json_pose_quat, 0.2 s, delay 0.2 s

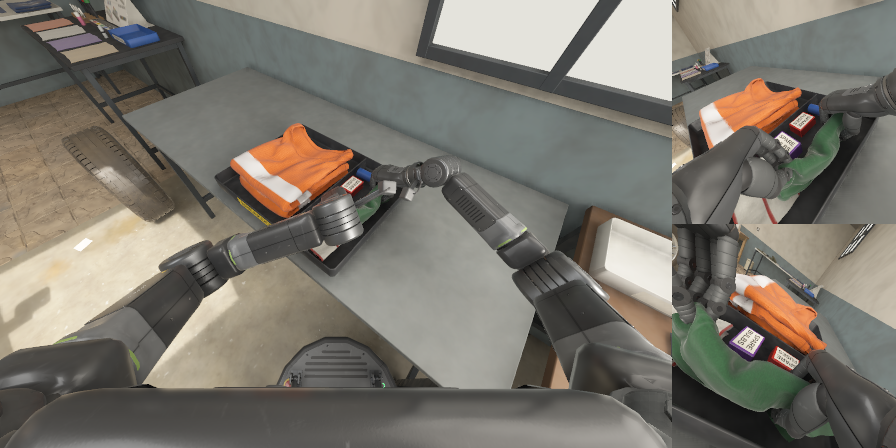R 570 -121 37, 9 20 -98, 66 73 21, 8, tips 13 25 124, 20 50 126, 5 45 125, -12 50 120, -27 61 109. L 451 -37 95, 20 -32 -93, -91 -41 -6, 0, tips 16 -46 122, 23 -58 126, 4 -52 124, -13 -49 122, -27 -52 110. Base. Head 0 52. Camera 91 -1 563, 58 0 -82, 0 -100 0
{"right": {"position": [0.570, -0.121, 0.037], "rotation": [0.007, 0.354, 0.929, 0.111], "gripper": 0.008, "thumb": [0.013, 0.025, 0.124], "index": [0.020, 0.050, 0.126], "middle": [0.005, 0.045, 0.125], "ring": [-0.012, 0.050, 0.120], "little": [-0.027, 0.061, 0.109]}, "left": {"position": [0.451, -0.037, 0.095], "rotation": [0.080, 0.820, -0.538, 0.176], "gripper": 0.000, "thumb": [0.016, -0.046, 0.122], "index": [0.023, -0.058, 0.126], "middle": [0.004, -0.052, 0.124], "ring": [-0.013, -0.049, 0.122], "little": [-0.027, -0.052, 0.110]}, "base": [0.000, 0.000, 0.000], "head": [0.002, 0.908]}

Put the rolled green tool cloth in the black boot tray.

{"right": {"position": [0.568, -0.125, 0.036], "rotation": [-0.002, 0.355, 0.930, 0.094], "gripper": 0.000, "thumb": [0.017, 0.047, 0.118], "index": [0.020, 0.036, 0.120], "middle": [0.005, 0.041, 0.123]}, "left": {"position": [0.450, -0.039, 0.091], "thumb": [0.021, -0.082, 0.097], "index": [0.019, -0.031, 0.113], "middle": [0.005, -0.042, 0.119]}, "base": [0.000, 0.000, 0.001]}
